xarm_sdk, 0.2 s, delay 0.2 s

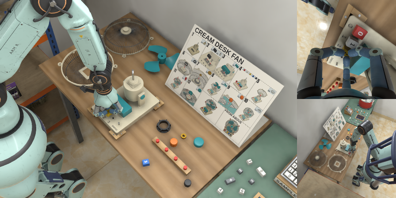R 303 -141 46, 1 0 -100, 100 -1 1, 11, tips 0 -14 132, 11 6 132, -11 7 132. Base. Camera -75 -794 1168, 39 43 -81, 74 -67 0
arm.set_servo_cartesian([302.7, -140.8, 45.7, 179.6, -0.1, 89.5])
arm.set_gripper_position(64)
arm.move_thumb(0.0, -13.8, 132.0)
arm.move_index(11.3, 6.4, 131.7)
arm.move_middle(-11.4, 6.6, 131.6)
base.move(0.0, 0.0, 0.0)

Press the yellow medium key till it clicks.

arm.set_servo_cartesian([302.5, -141.0, 39.0, 179.6, -0.1, 89.5])
arm.set_gripper_position(75)
arm.move_thumb(0.0, -14.1, 132.5)
arm.move_index(11.8, 7.1, 132.0)
arm.move_middle(-11.9, 7.2, 131.9)
base.move(0.0, -0.1, 0.0)
